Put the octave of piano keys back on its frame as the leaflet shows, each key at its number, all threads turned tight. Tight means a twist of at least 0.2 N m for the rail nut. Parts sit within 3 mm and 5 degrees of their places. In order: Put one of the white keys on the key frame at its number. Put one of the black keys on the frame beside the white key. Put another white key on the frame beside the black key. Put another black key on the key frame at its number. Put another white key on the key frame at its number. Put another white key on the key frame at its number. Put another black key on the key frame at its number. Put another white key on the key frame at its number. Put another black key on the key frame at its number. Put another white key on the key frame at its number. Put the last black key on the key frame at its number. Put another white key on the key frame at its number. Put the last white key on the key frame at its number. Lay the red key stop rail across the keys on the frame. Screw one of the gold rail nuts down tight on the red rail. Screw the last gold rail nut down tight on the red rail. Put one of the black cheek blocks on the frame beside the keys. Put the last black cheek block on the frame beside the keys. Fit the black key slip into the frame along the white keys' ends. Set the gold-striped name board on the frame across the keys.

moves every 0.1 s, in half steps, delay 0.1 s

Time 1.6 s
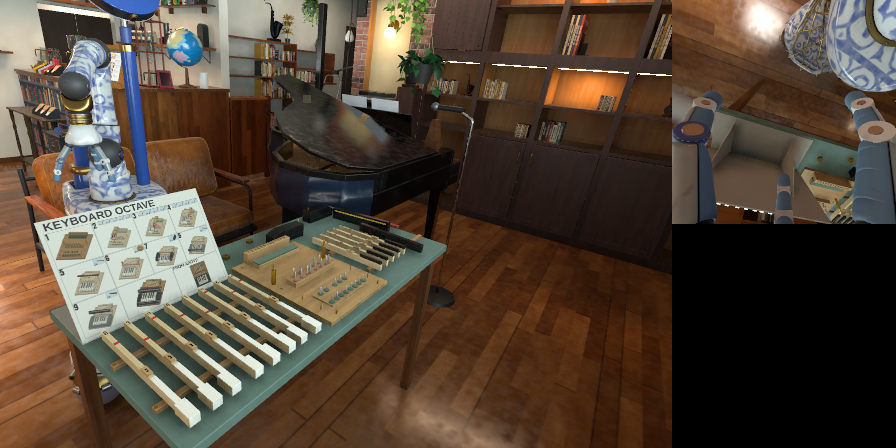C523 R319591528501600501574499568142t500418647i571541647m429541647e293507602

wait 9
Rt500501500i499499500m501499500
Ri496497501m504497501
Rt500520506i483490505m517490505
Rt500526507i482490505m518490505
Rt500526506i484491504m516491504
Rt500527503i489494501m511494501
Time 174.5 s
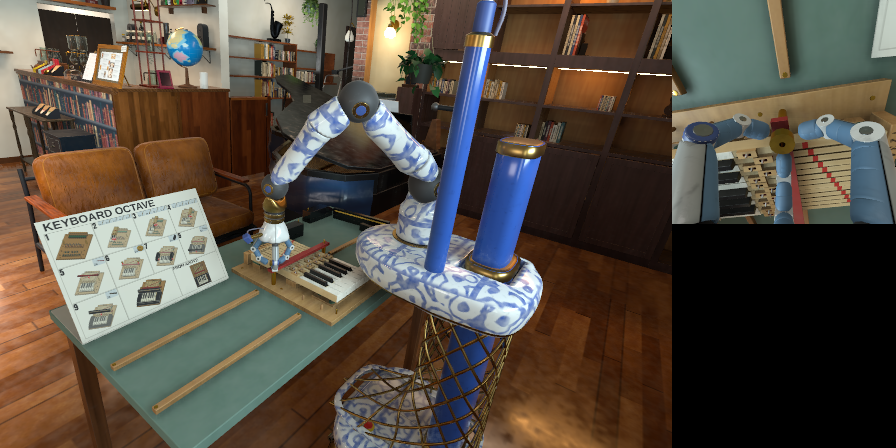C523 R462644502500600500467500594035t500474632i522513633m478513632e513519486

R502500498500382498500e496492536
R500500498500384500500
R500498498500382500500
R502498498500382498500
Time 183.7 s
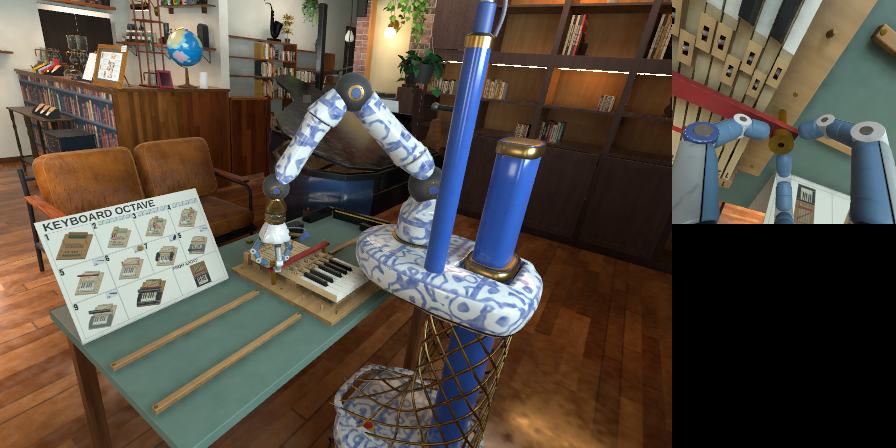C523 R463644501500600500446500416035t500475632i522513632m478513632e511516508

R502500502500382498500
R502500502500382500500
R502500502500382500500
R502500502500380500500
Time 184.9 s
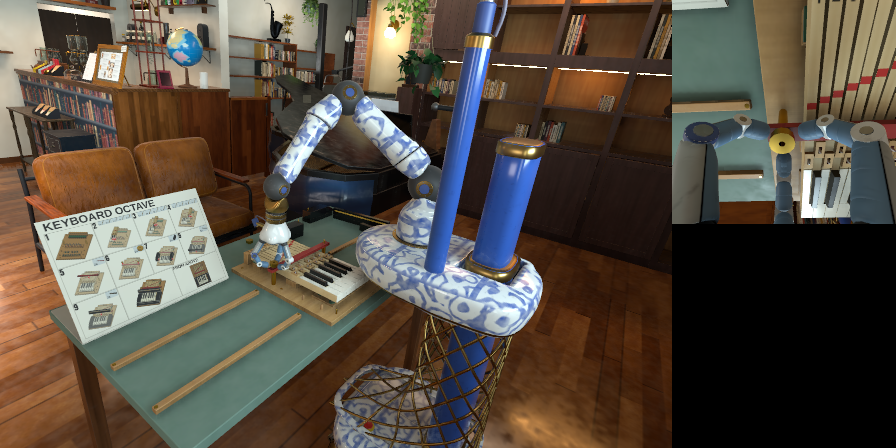C523 R464644502500600500591500541035t500475632i522513632m478513632e508522533

hold
hold
Rt500503500i498499500m502499500
R498498500500502500500t500506500i496498500m504498500
R498498500500504500500
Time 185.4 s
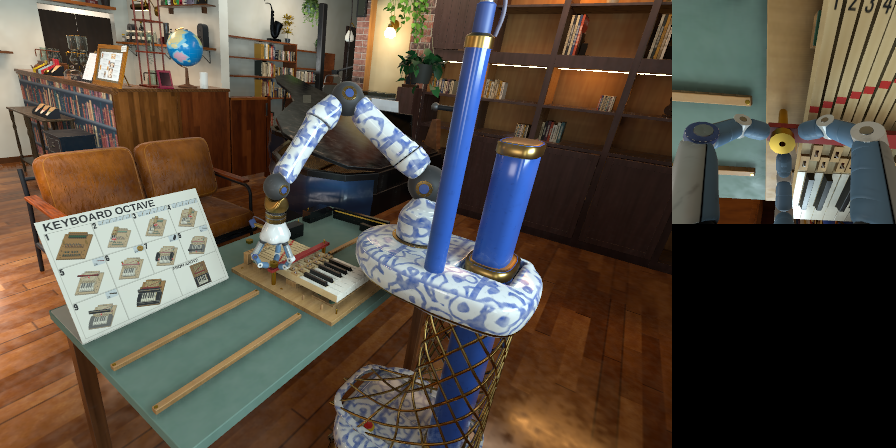C523 R464644502500600500589500546034t500475632i522513632m478512632e508522535

R500498500500506500500i496498500m504498500
R500500500500506500500t500500501i496498500m504498500
R500500502500508500500t500498500i496498500m504498500
R500500502500510500500i496498500m499500500
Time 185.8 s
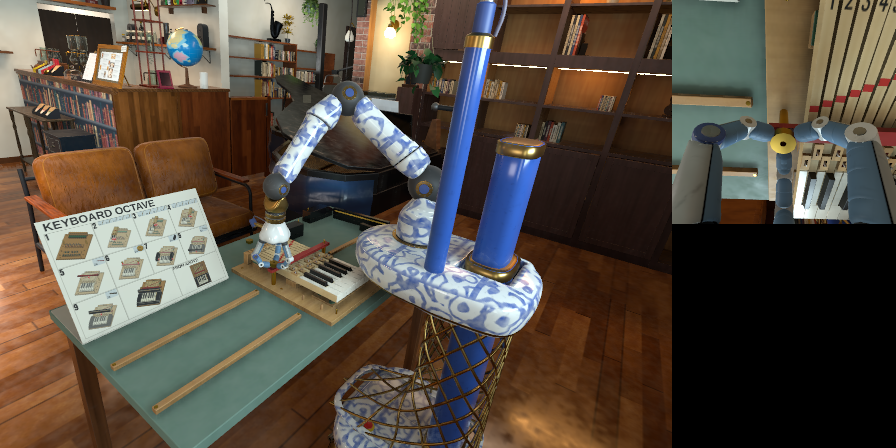C523 R463644502500600500591500543024t500480633i517510632m482510632e508522534

R500500500500514500500t500502499i498499499m502498499
R500500500500526500500t500506497i494497496m507496495
R500500500500542500500t500508496i492495494m510494494
R502500498500572500500
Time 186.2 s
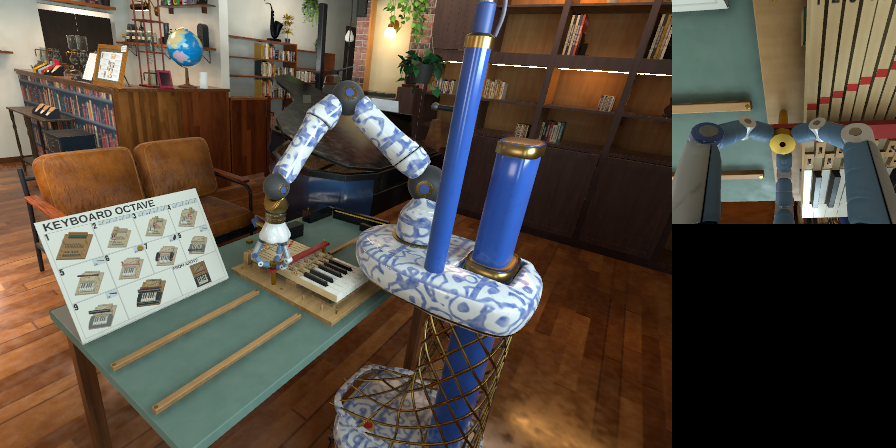C523 R463644502500600500595500531022t500480632i515509632m483510633e508522533

R502498498500600500500t500507497i492495495m510494495
R502498498498616500500t500508496i491495494m510493494
R500498498498618500500t500509495i489495493m511492493
R500498498500618500500m511492492
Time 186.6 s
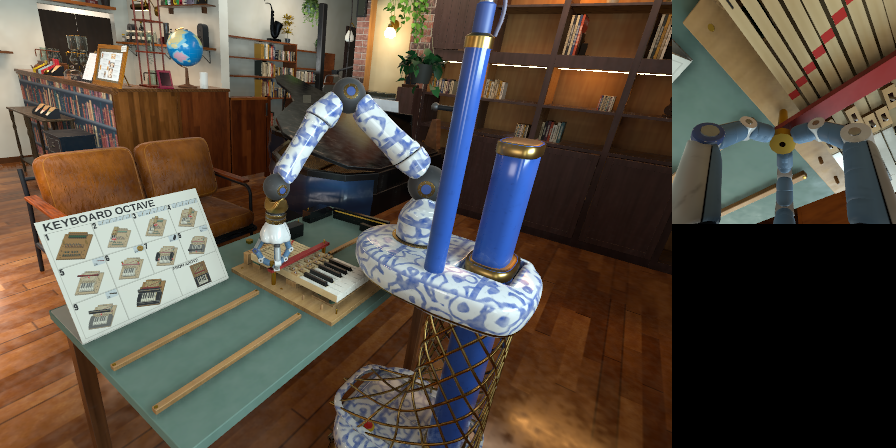C523 R464644502500600500594500466020t500480632i515508632m485510632e509519527

R500498498500620500500i489494493
R500498498500620500500
R500498498500618500500e504492452
R500498498500618500500
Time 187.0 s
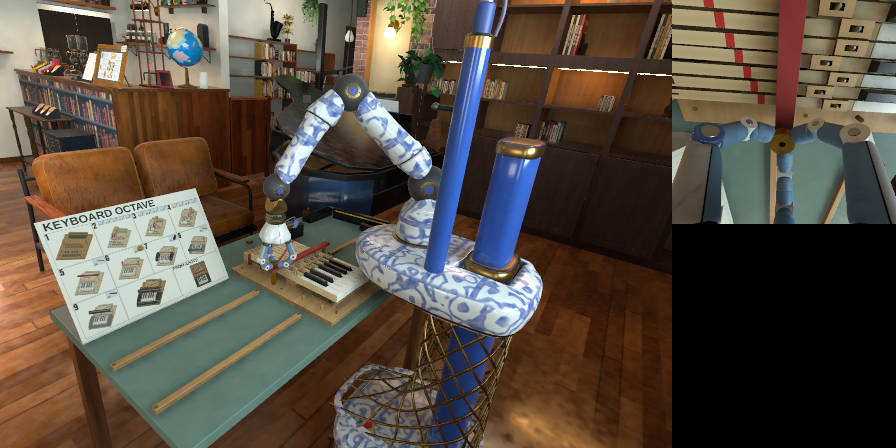C523 R464644502500600500534500406020t500480632i514508631m484510632e509517518

R500498498498618500500
R498498498498618500500
R498498498500618500500
R498498498500618500500
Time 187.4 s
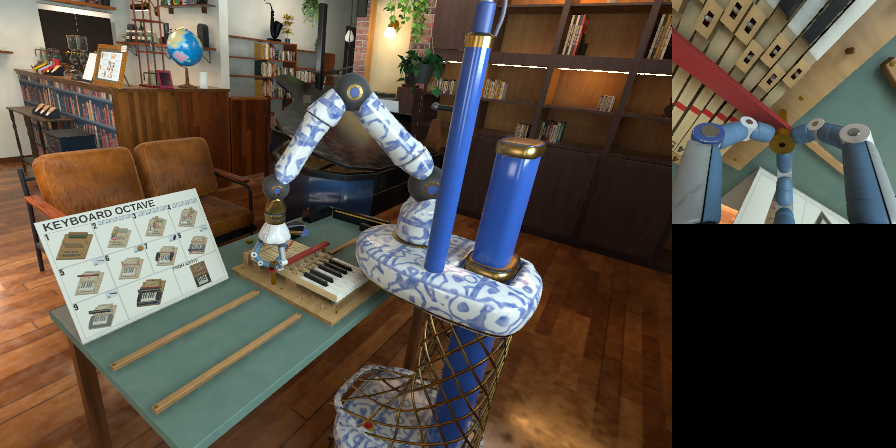C523 R463644501500600500450500413020t500480632i514508631m484510632e510516510

R498498500500620500500
R498498500500618500500e506504454
R500498500500618500500
R500498500500618502500
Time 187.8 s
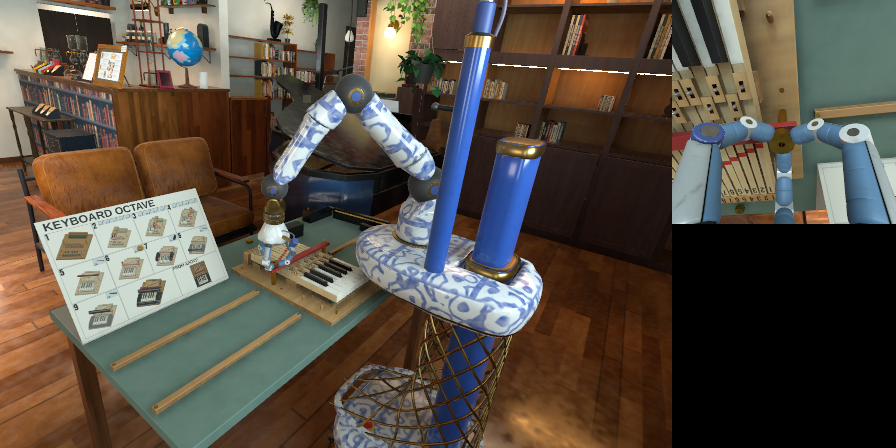C523 R463644501500600500402500483020t500480632i513508632m484509632e511517501

R500498500500620502500
R500498500500620500500
R500498500500618500500
R500498500500618500500
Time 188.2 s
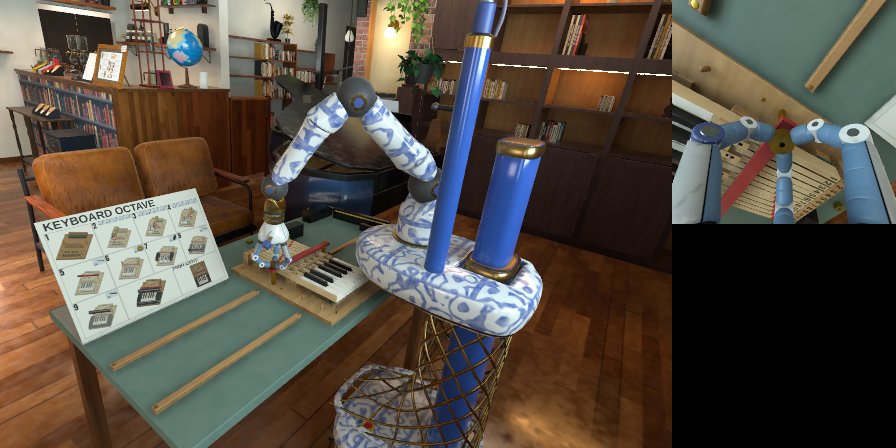C523 R462644502500600500423500564020t500480632i513508632m484510632e512518493

R502498500502618500500
R502498500502618500500e508516451
R502498500502618502500
R502498500500618502500
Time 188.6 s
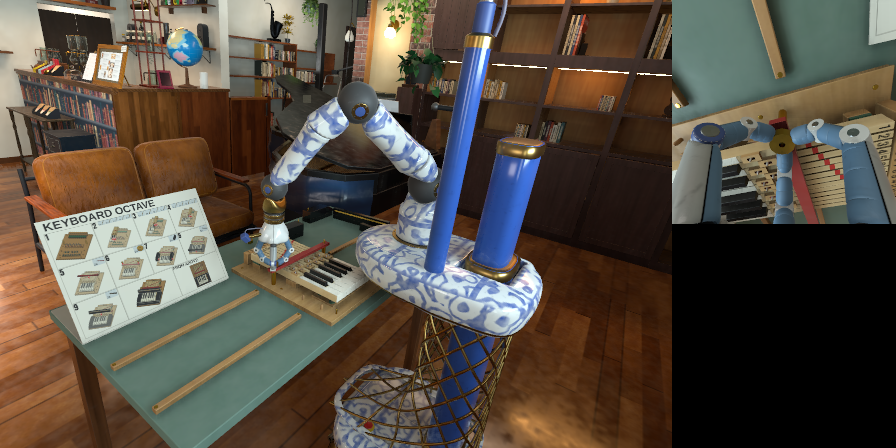C523 R463644502500600500500500600020t500481632i513509632m484510632e513521484

R502498500500620500500
R502498500500620500500
R502498498502618500500
R502496498502618500500e510526453
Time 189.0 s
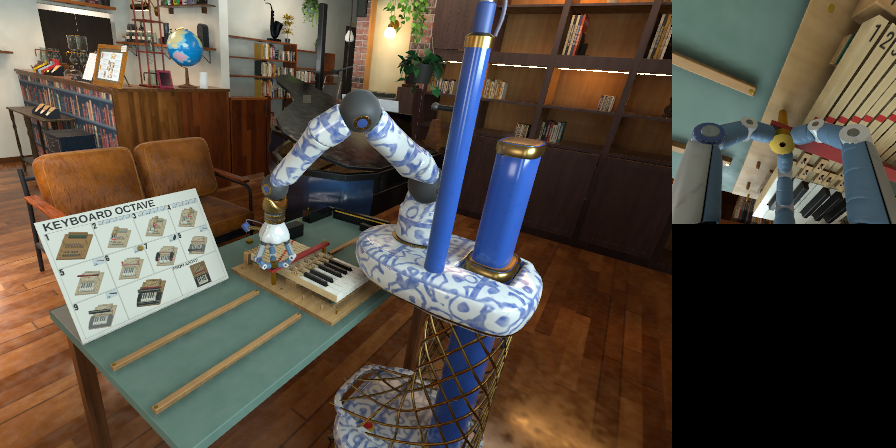C523 R463644502500600500577500564020t500481632i513509632m484510632e514525476

R502498498500612500500
R502498498500572500500
hold
hold
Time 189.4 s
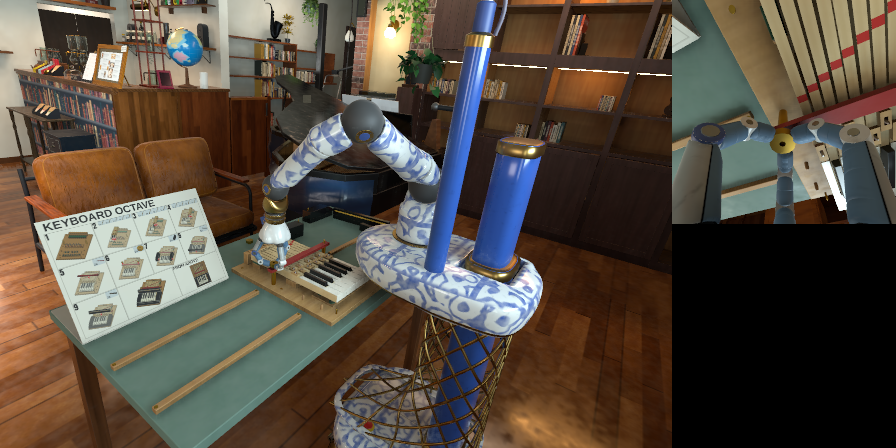C523 R463644502500600500600500496020t500481632i514509632m485510632e515529469

hold
R500498500500492500500t500505497i495496496m506495496
R500498500500484500500t500501500i499500500m501500500
R500498502500470498500t500499500i501500500m499500500
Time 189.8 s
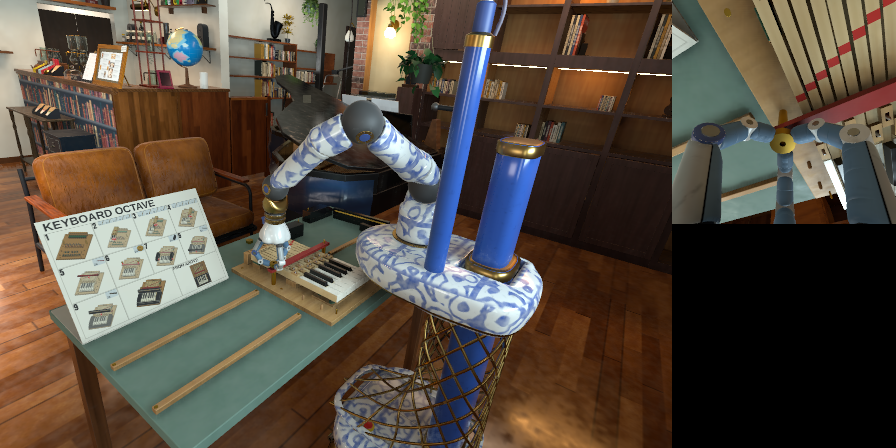C523 R463644502500600500600500496020t500481632i514509632m485510632e515529469

R500498502500450498500t500498500i501500500m499501500
R500500502500420500500t500497499i502500499m498501499
R500500502500396500500t500497499i502500499m498501499e496482530
R498500502500384498500t500495500i506502499m495502500
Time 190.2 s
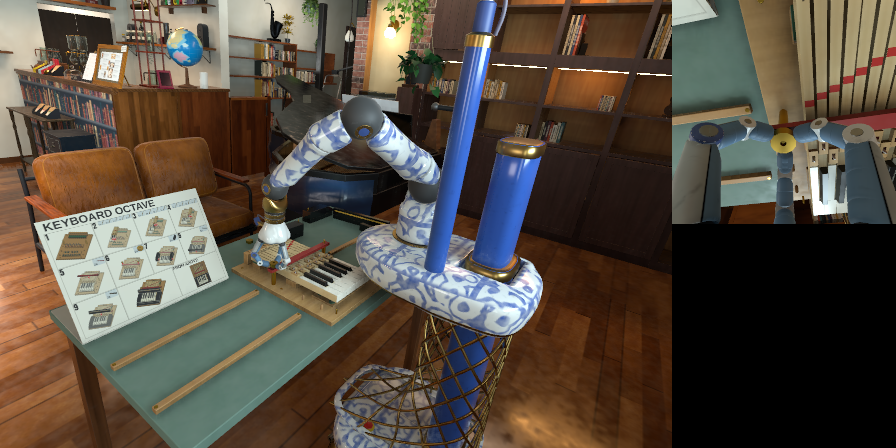C523 R463644502500600500595500532025t500479632i516511633m483511633e515527472

R498500500500380498500t500497501
R498498500500380500500
R498498500500380500500
R500500500500382500500
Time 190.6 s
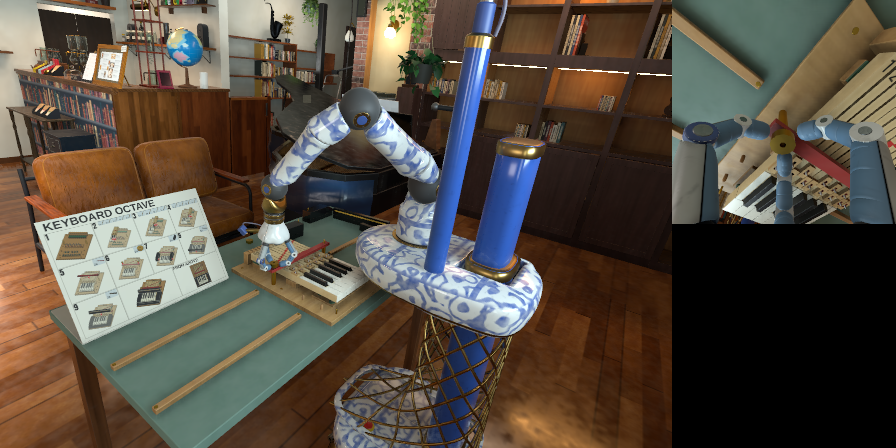C523 R462644502500600500537500593034t500475633i522512632m479513633e514523480

R500500500500382498500
R500500498500382498500e494488535
R498500498500380500500
R500500498498380500500
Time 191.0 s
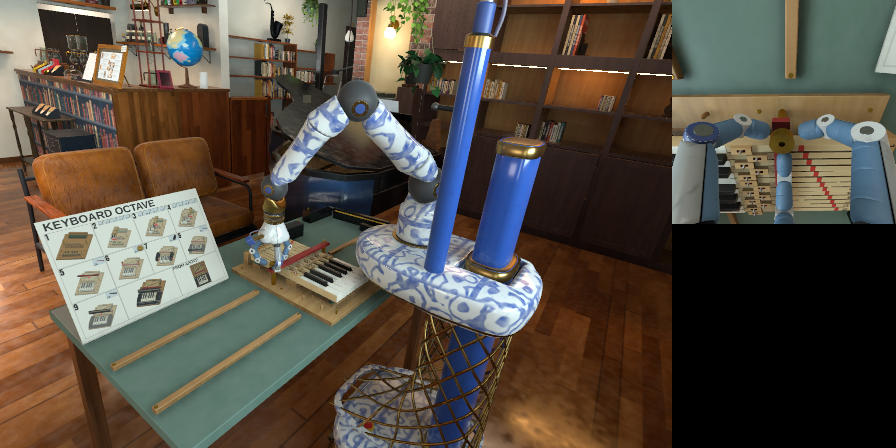C523 R462644502500600501453499588035t500475633i522513632m478513633e512519488

R500498500500382498500
R500498498500382498500
R500500496500380498500
R502500498500380500500
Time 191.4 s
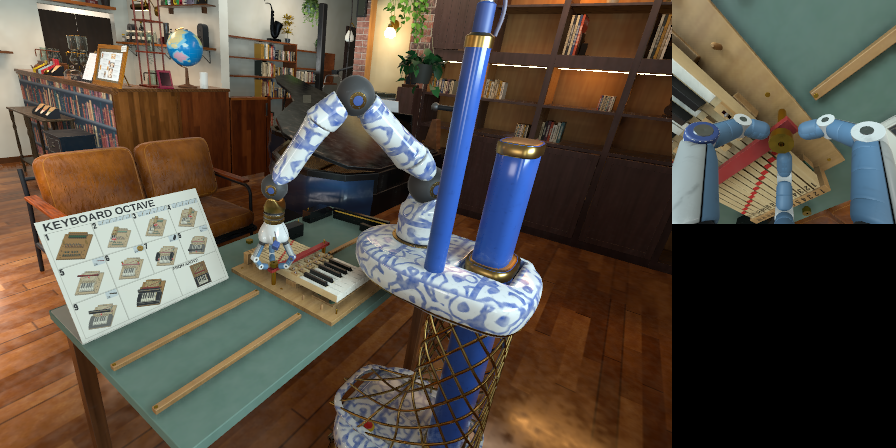C523 R462644501500600500402500520035t500475633i522513632m478513633e511517497

R504500500500382500500e498496534
R504500500500382498500
R502500500500382498500
R502498500500382500500
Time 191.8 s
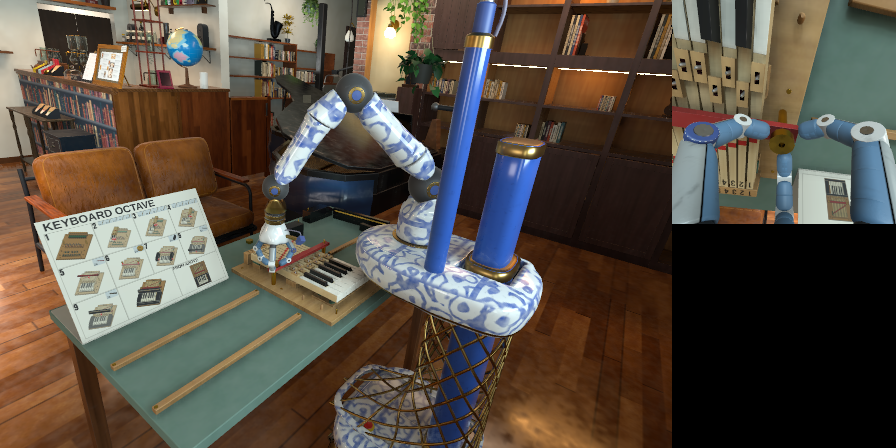C523 R463644501500600500422500437035t500475633i522513632m478513633e511516505

R502498500500382500500
R502500500500382500500
R502500502500382500500
R502500502500382500500
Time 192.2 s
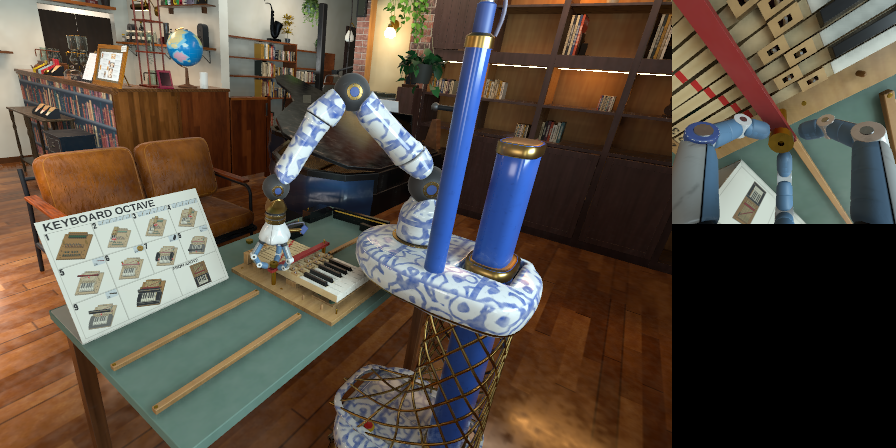C523 R463644501500600500498500400035t500475633i522513632m478513633e510517514

R502500502500382500500e496506536
R500500502502382500500
R500500502502382500500
R500500504500382500500
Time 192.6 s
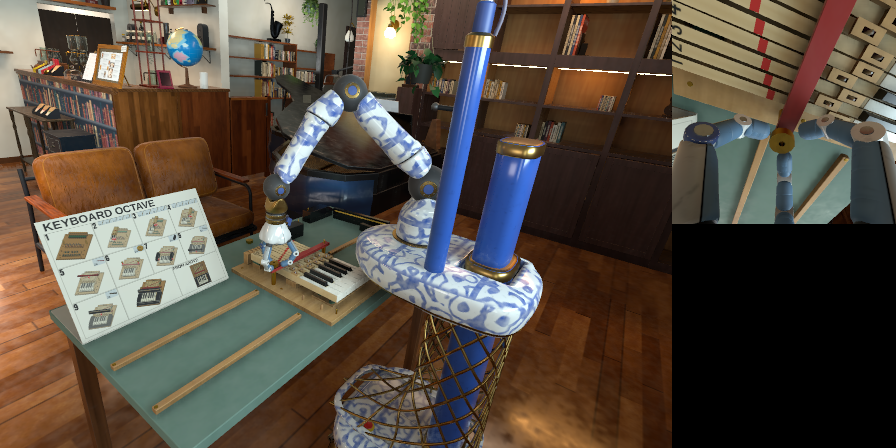C523 R464644502500600500575500434035t500475633i522513632m478513633e509518522

R500500504500380500500
R500500502500380500500
R498500500500390500500
R498500500500432500500
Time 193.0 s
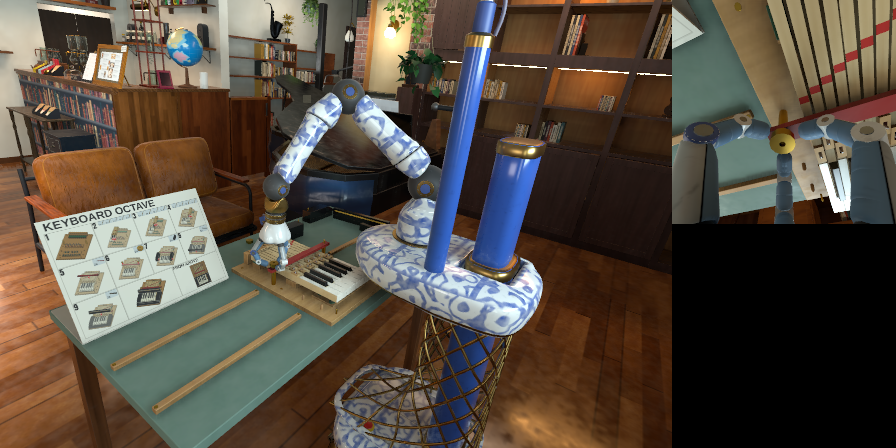C523 R464644502500600500599500516035t500475633i522513632m478513633e508521532

R500500500500474500500
hold
hold
Rt500504500i498499501m502498500
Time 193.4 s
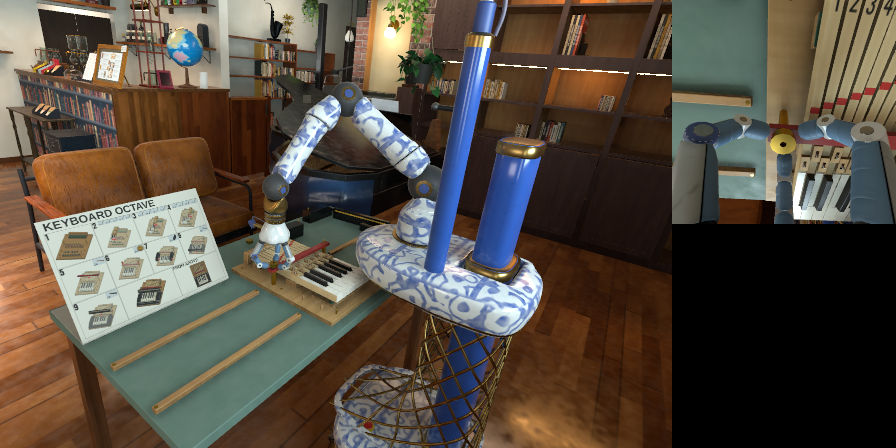C523 R463644502500600500589500546035t500475633i522513632m478513633e508523535

R502498500500502500500t500507500i496498501m504497500
R502498500500504500500i496498500m504497500
R502500500500506500500i495497500m505497500
R502500500500506500500t500498499i495497500m505497500
